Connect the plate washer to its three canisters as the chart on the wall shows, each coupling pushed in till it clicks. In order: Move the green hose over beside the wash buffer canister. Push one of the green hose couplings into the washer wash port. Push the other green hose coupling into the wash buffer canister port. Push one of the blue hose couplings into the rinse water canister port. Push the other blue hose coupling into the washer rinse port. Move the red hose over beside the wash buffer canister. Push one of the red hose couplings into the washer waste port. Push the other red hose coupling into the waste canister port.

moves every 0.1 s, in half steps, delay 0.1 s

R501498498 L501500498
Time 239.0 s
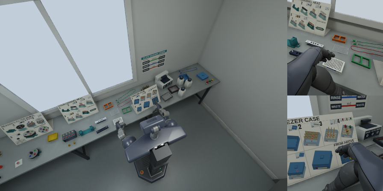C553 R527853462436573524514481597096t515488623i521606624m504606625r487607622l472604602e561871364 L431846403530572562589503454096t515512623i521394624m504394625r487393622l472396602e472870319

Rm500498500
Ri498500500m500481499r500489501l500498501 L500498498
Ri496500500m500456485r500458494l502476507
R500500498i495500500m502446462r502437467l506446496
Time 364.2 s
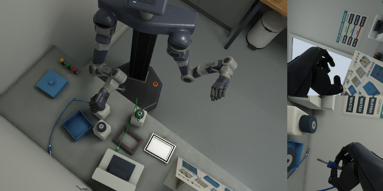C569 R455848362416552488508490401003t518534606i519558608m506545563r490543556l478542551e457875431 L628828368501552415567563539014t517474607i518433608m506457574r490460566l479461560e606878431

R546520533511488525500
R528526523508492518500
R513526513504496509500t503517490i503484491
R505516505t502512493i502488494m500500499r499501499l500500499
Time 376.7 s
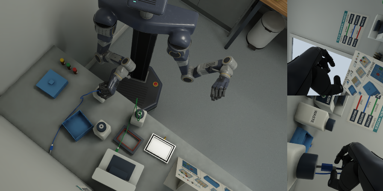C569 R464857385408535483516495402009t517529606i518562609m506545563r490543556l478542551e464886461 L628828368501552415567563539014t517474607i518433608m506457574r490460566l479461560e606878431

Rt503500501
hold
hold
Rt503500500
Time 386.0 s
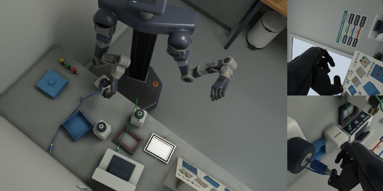C569 R466860385412533465548549427007t518531606i518564608m506543573r490539564l479538557e460884452 L628828368501552415567563539014t517474607i518433608m506457574r490460566l479461560e606878431

Rl500501501
R496500501r500501501
Rr500501501l500501501
Rt500499500
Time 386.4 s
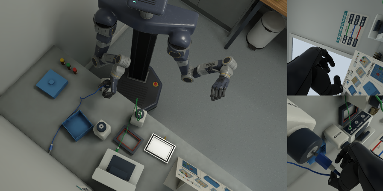C569 R466860385412533465548549427007t517532606i518564608m506544574r490540565l478539558e460884452 L628828368501552415567563539014t517474607i518433608m506457574r490460566l479461560e606878431

hold
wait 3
R498500500 B499500500
R499500498 B498500500
R499498498 B497499500
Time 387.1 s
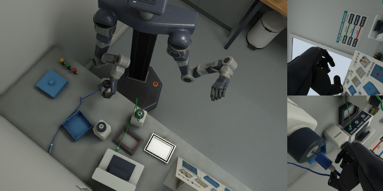C569 R466860385413534465548549427008t517531606i518564608m506544574r490540566l479539559e460884452 L628828368501552415567563539014t517474607i518433608m506457574r490460566l479461560e606878431

R499498496 B496499500
R496500491 B495499500
R496500489 B494499500
R499500487 B493499500
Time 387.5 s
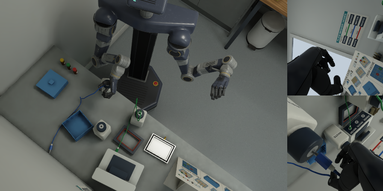C569 R466860385412533465548549427008t517531606i518564608m506544574r490540566l479539559e460883452 L628828369501552415567563539014t517474607i518433608m506457574r490460566l479461560e606878433

R497500487 B492499499
R497498485 B491499499
R498498483 B490498500
R496500481 B490498500
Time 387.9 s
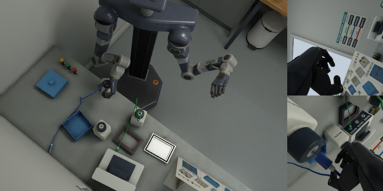C569 R466860385412534465548549427008t517531606i518564608m506544574r490540566l479539559e459883453 L628828373500552415567563539014t517474607i518433608m506457574r490460566l479461560e606878436

R496500481 B489498500
R495500478 B488498500
R495500476 B487498500
R498500475t500501499 B487498499
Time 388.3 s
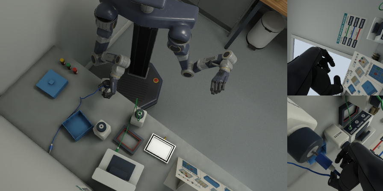C569 R465860385412534465548549427008t517531606i518564608m506544574r490540566l479539559e459881455 L628828377500552415567563539014t517474607i518433608m506457574r490460566l479461560e607878441

R496498472 B486498499
R494500472 B485497499
R496500472 B485497500
R496498472 B485497500
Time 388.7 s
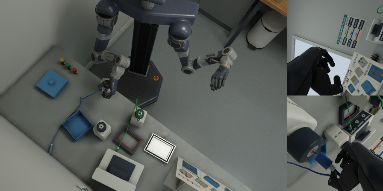C569 R465860385412534466547549427007t517531606i518564608m506544574r490540566l479539559e458880457 L629828383500552415567563539014t517474607i518433608m506457574r490460566l479461560e607878447

R495498470t500500501 B484498500
R495500470 B484498499
R497500470 B484497499
R495500470t501500500 B484497500
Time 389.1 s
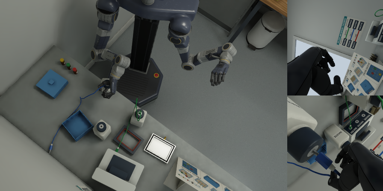C569 R465860385412533466547549427008t517531606i518564608m506544574r490540566l479539559e458878460 L629828391500552415567563539014t517474607i518433608m506457574r490460566l479461560e608878454

R493500468 B483497500
R495500468 B483497499
R495498468 B483497499
R495498470 B484498500
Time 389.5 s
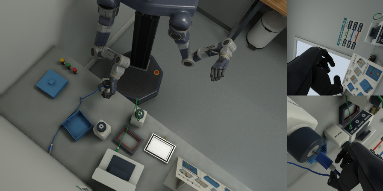C569 R465860385412533466547549427008t518531606i518564608m506544574r490540566l479539559e458875463 L630828398500552415567563539014t517474607i518433608m506457574r490460566l479461560e608878461

R495500470t499500500 B484498500
R495500468 B484497499
R495500468t499501500 B484497499
R494500472 B484497500
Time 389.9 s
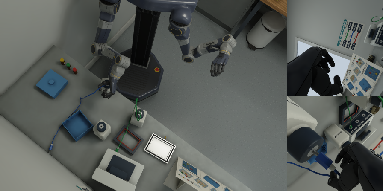C569 R465860385412533466547549427008t518530607i518564608m506544574r490540566l479539559e458872466 L631829405500552415567563539014t517474607i518433608m506457574r490460566l479461560e609878468

R494498472 B484497500
R496498472 B485497499
R496498474 B486498499
R494500474 B487498500
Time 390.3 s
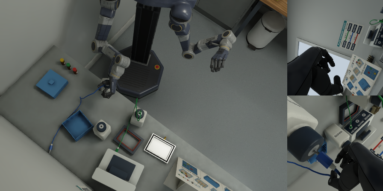C569 R465860385412533466547549427007t517531606i518564608m506544574r490540566l479539559e459870470 L631828412500552415567563538014t517474607i518433608m506457574r490460566l479461560e609878475

R496500474 B487498500
R495500476 B487498500
R494500480 B488498499
R496498483t501499500 B489498499
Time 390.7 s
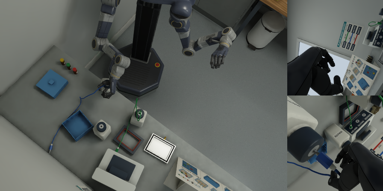C569 R465860385412533466547549427007t517531606i518564608m506544574r490540566l479539559e460867472 L631829417500552415567563538014t517474607i518433608m506457574r490460566l479461560e610878481

R496500483 B490498500
R496500483 B491499500
R498498483 B492499500
R499498487t499500500 B492499500
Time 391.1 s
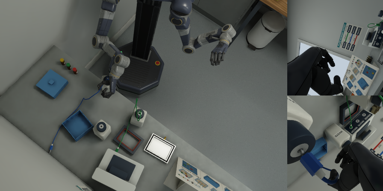C569 R464860385412533466547549427008t518530606i518564608m506544574r490540566l479539559e460865475 L632828422500552415567563538014t517474607i518433608m506457574r490460566l479461560e611878486

R498498489 B493499500
R496498491 B495499500
R497498493 B496499500
R497500495t499501500 B496499500
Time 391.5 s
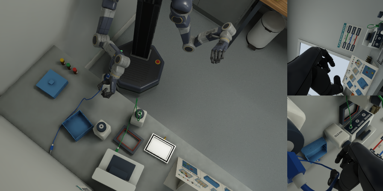C569 R465860385412533466547549426008t518530606i518564608m506544574r490540566l479539559e461864476 L632828426499552415567563538014t517474607i518433608m506457574r490460566l479461560e611878489

R499500498
B498500500
hold
hold
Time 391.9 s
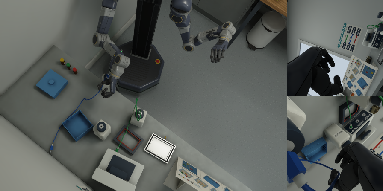C569 R465860385412533466547549427008t517531606i518564608m506544574r490540566l479539559e461863477 L632828427500552415567563538014t517474607i518433608m506457574r490460566l479461560e611878490

R498498501
Rt501500500
hold
hold
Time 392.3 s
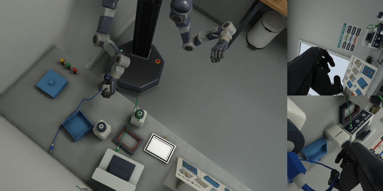C569 R465860385412533466547549427008t517531606i518564608m506544574r490540566l479539559e461863477 L632828427500552415567563538014t517474607i518433608m506457574r490460566l479461560e611878490

hold
Lt500501502i499496502m500499501
Lt500513511i499484506m499497513r500500507l500500502
Lt500534514i500463507m498471535r498488532l500499518
Lt497552502i503452500m498440537r495452547l496476541
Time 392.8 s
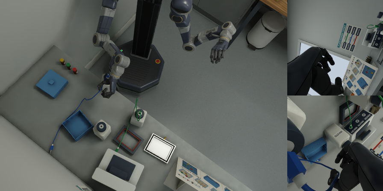C569 R465860385412533466547549427008t518531606i518564608m506544574r490540566l479539559e461863477 L632828427500552415567563538021t517477611i517427611m506456579r490460568l479461560e611878490

Rt499500499 Lt495547490i505459493m499427519r497416529l490436536
Lt498528486i504476492m500442497r499430507l490420505
Li502489495m500471492r502464492
Lt501503496i500496498m500489495r501484492l500475482
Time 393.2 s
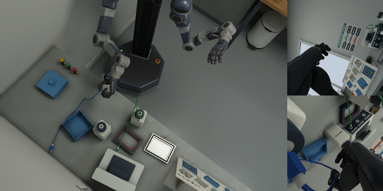C569 R465860385412533466547549427008t517531606i518564608m506544574r490540566l479539559e461863477 L632828427500552415567563538096t514535609i521373608m504376611r487380610l469389597e611878490

Ll501492491
Rt500499501 L494498499503500503500
L485498494508502508500m500499500
L466496488513504513500
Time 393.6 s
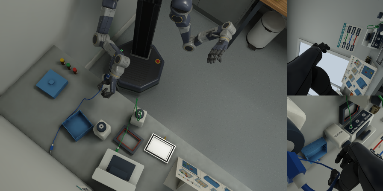C569 R465860385412533466547549427008t517531606i518564608m506544574r490540566l479539559e461863477 L632828427499553415567563539096t515536607i521371607m504370608r487369605l470377586e611878490

L446496483520504519500
L430498482526506522500
Rt500501500 L418502483526506522500
L409506483526504522500
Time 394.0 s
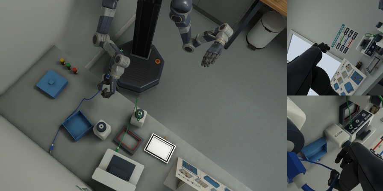C569 R465860385412533466547549427009t517530607i518564608m506544574r490540566l479539559e461863477 L619829422486566426558566548096t515536607i521371607m504369608r487369604l470377586e611877488

L405508486525506524500
L402510487525506524500
L404514488524504522500
L404516490524504522500
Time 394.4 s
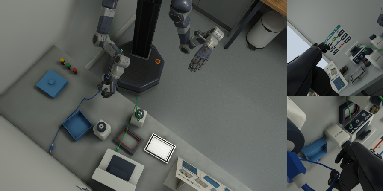C569 R465860385412533466547549427008t517531607i518564608m506544574r490540566l479539559e461863477 L597832419471576441549564559096t515536607i521371607m504369608r487369604l470377586e607879486

L403518492524506522500
L405520492524506522500
L405524492524504522500
L405526492524504522500e469512511
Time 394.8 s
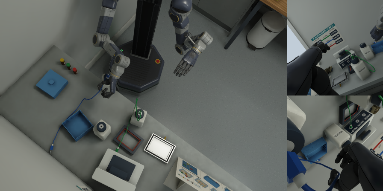C569 R465860385412533466547549427008t517531607i518564608m506544574r490540566l479539559e461863477 L576837417457579457541560569096t515536607i521371607m504369608r487369604l470377586e600881485

L407530493524504522500
Rt500501499 L409532493526504522500
L409534495526504522500
L409538493526504522500
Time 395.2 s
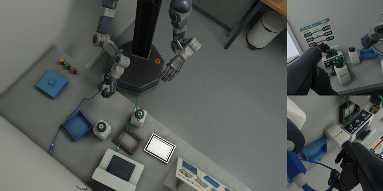C569 R464860385412533466547549427007t517531606i518564608m506544574r490540566l479539559e461863477 L554844416442577474533551579096t515536607i521371607m504369608r487369604l470377586e593884487

L411542494525504524500
L415546495525504524500
Rt500499500 L419548494526504522500
L424548492526504522500
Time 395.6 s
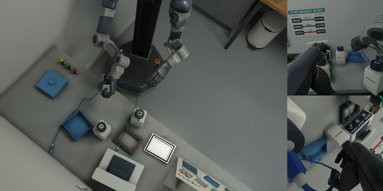C569 R464860385412533466547549427007t517531606i518564608m506544574r490540566l479539559e461863477 L534853414428569491528540587096t515536607i521371607m504369608r487369604l470377586e586886493

L425550495525504524500
L430552494525504524500
L433554495526502522500
L440556494526502522500
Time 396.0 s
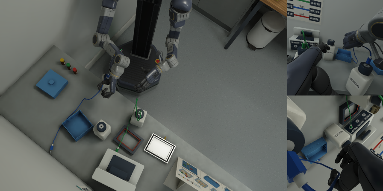C569 R464860385412533466547549427008t518531606i518564608m506544574r490540566l479539559e461863477 L518864413417555507525526593096t515536607i521371607m504369608r487369604l470377586e583886497

L444556493525504524500
L448556492525502524500
L453554491526502522500
L459550492524502522500
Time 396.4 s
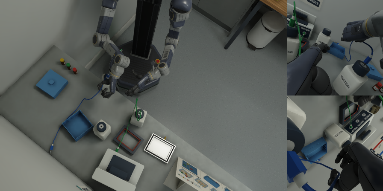C569 R464860385412534466547549427008t518531606i518564608m506544574r490540566l479539559e461863477 L505876412409537518524511596096t515536607i521371607m504369608r487369604l470377586e582886498

Rt500501500 L467542492522502521500
L475532492517502514500
L481518492509500506500
L489508495
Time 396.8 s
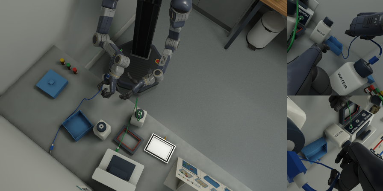C569 R464860385412534466547549427007t518531606i518564608m506544574r490540566l479539559e461863477 L498884409405521524525500597096t515536607i521371607m504369608r487369604l470377586e583886494

hold
hold
L499498504
L490502506
L479504510
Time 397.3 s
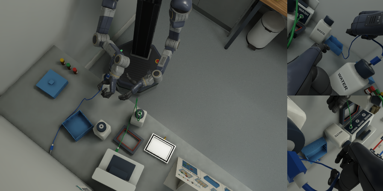C569 R464860385412533466547549427007t518531606i518564608m506544574r490540566l479539559e461863477 L497885409405521524525500597096t515536607i521371607m504369608r487369604l470377586e583886493

L468506513
Rt500499500 L459508517
L459510517
L461510516
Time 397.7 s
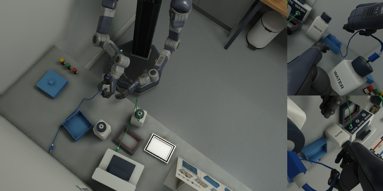C569 R464860385412533466547549427007t518531606i518564608m506544574r490540566l479539559e461863477 L490887411405521524525500597096t515536607i521371607m504369608r487369604l470377586e582886493

L466508515
L471506512
Rt500501500 L475504511e504498484
L479504510
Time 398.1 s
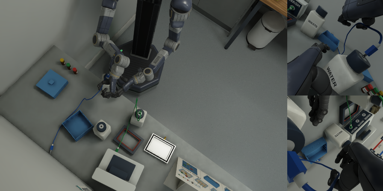C569 R464860385412533466547549427008t518530606i518564608m506544574r490540566l479539559e461863477 L483889414405521524525500597096t515536607i521371607m504369608r487369604l470377586e582886491

L484504507
L488502507
L493500504
hold
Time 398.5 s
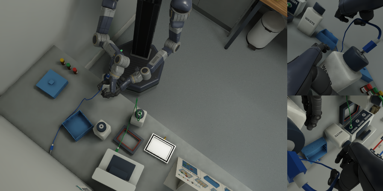C569 R464860385412533466547549427008t518531606i518564608m506544574r490540566l479539559e461863477 L479890415405521524525500597096t515536607i521371607m504369608r487369604l470377586e582886489

hold
hold
Lt500495505i500505505m500506505r500505505l502505506
L501498502
Rt499500499 Li500506505m500506505r500506505l501505505
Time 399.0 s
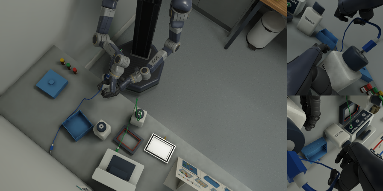C569 R464860385412533466547549427008t518531606i518564608m506544574r490540566l479539559e461863477 L478890415405521524525500597096t515534609i521373610m504373611r487372607l471380590e582886489

Lt500497502i500507505m500505504r500507505l500505505
Lt500497502i500506505m500505504r500506504l500506505
Lt500497502i500506504m500505504r500506504l500505504
Lt500497502i500506504m500505504r500505504l500505503
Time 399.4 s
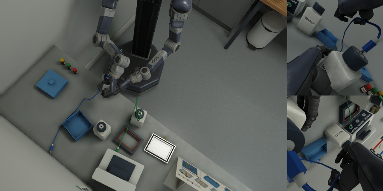C569 R464860385412533466547549427008t517531605i518564608m506544574r490540566l479539559e461863477 L478890415405521524525500597096t515530612i521380615m504379616r487379613l472387596e582886489

Lt500497502i500507504m500506503r500505503l500504503
Lt500496503m500506504r500505503l500505503
Rt500500501 Lt500495503i500505503m500505503r500505503l500505503
Lt500495503i500504503m500505503r500504503l500504503
